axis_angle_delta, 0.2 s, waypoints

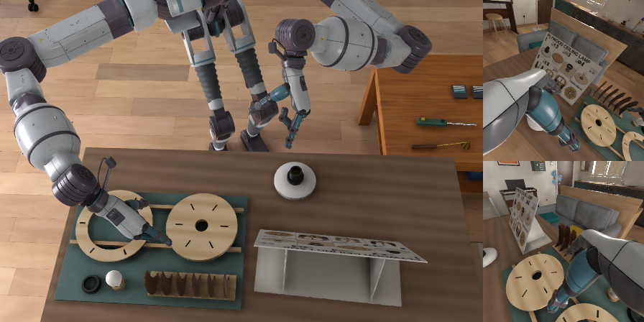R 675 -499 169, -8 49 -87, 99 15 -1, 83, tips 21 -14 152, 22 125 154, 8 54 93. L 604 -104 303, 7 -68 -73, -90 -35 24, 83, tips 21 14 152, 22 -125 154, 8 -54 93. Base. Camera 1276 -447 1394, -48 17 -86, 40 91 -4

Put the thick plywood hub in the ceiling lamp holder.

right position: 0.6 0.4 -4.3; rotation: -0.40 -0.78 -0.48 0.3; gripper: 8.3; thumb: 0.0 0.0 0.0; index: 0.0 0.4 -0.2; middle: 0.0 0.0 0.0
left position: 0.9 -3.7 -4.1; rotation: 0.64 -0.42 -0.64 4.7; gripper: 8.3; thumb: 0.0 0.0 0.0; index: 0.0 -0.4 -0.2; middle: 0.0 0.0 0.0
base: 0.0 0.0 0.0
